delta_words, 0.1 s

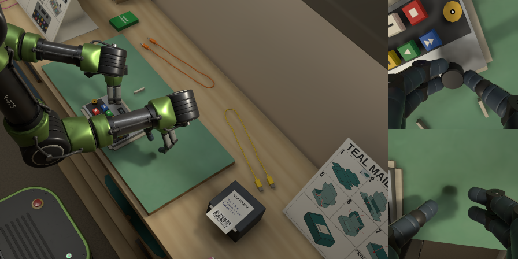R 8 1124 776, 0 100 0, 79 0 -62, 32, tips 0 -25 146, 12 24 147, -12 23 146. L -135 1144 956, 0 100 -1, -11 1 99, 17, tips 0 19 145, 12 -14 147, -12 -17 147. Base. Camera 1215, 8 80 59, 99 -10 0

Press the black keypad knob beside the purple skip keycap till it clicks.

R right 0 close 1t500499500i500500500m500500500 L left 1 down 5 near 1 tipaway 0 close 15t500494498i500504499m500504499 B500500500
